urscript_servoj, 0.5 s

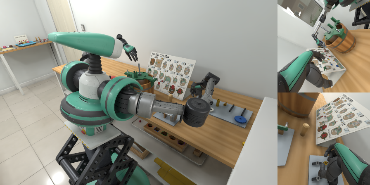R joints 83 62 -68 80 108 -65 -50, 598 -309 59, 0 0 -100, 51 86 0, 13, tips 17 27 106, 17 67 108, 7 43 74, -10 40 66, -21 40 59. L joints 108 47 -78 51 136 -95 -99, 621 278 226, 22 -30 -93, 28 93 -23, 76, tips 16 -1 124, 24 -93 126, 6 -92 125, -10 -40 66, -21 -39 60. Torso joints 153. Base. Camera -267 -662 669, 60 61 -52, 68 -73 -9
servoj([1.4493, 1.0870, -1.1891, 1.3905, 1.8766, -1.1390, -0.8697]) # right
rq_move(221) # right
set_thumb([0.017, 0.027, 0.106]) # right
set_index([0.017, 0.067, 0.108]) # right
set_middle([0.007, 0.043, 0.074]) # right
set_ring([-0.010, 0.040, 0.066]) # right
set_little([-0.021, 0.040, 0.059]) # right
servoj([1.8795, 0.8280, -1.3648, 0.8885, 2.3679, -1.6543, -1.7318]) # left
rq_move(52) # left
set_thumb([0.016, -0.001, 0.124]) # left
set_index([0.024, -0.093, 0.126]) # left
set_middle([0.006, -0.092, 0.125]) # left
set_ring([-0.010, -0.040, 0.066]) # left
set_little([-0.021, -0.039, 0.060]) # left
set_torso([0.153])
set_base([0.000, 0.000, 0.0000])

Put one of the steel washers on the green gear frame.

servoj([1.4247, 1.0791, -1.1912, 1.3796, 1.8720, -1.1205, -0.8961]) # right
rq_move(220) # right
set_thumb([0.017, 0.026, 0.107]) # right
set_middle([0.006, 0.043, 0.075]) # right
set_little([-0.022, 0.040, 0.059]) # right
servoj([1.8781, 0.8093, -1.3625, 0.8421, 2.3557, -1.6568, -1.7492]) # left
rq_move(53) # left
set_thumb([0.016, -0.001, 0.125]) # left
set_middle([0.006, -0.093, 0.125]) # left
set_base([0.000, 0.000, 0.0003])
